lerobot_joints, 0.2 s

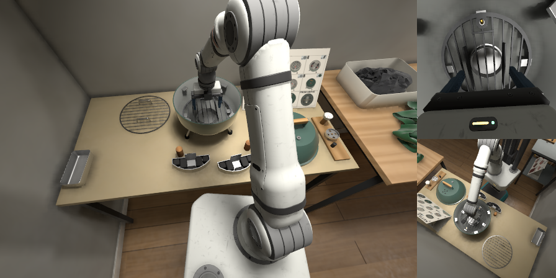R joints -21 35 101 0 44 11, 567 197 888, 0 0 -100, 18 -98 0, 104. Torso joints 472. Camera -6 154 1490, 54 3 -84, 6 -100 0
{"j1.pos": -21.3, "j2.pos": 34.7, "j3.pos": 101.0, "j4.pos": -0.2, "j5.pos": 44.4, "j6.pos": 11.0, "grip.pos": 94, "t1.pos": 471.8}

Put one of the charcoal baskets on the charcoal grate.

{"j1.pos": -21.2, "j2.pos": 32.8, "j3.pos": 100.7, "j4.pos": -0.2, "j5.pos": 46.5, "j6.pos": 11.4, "grip.pos": 58, "t1.pos": 471.9}
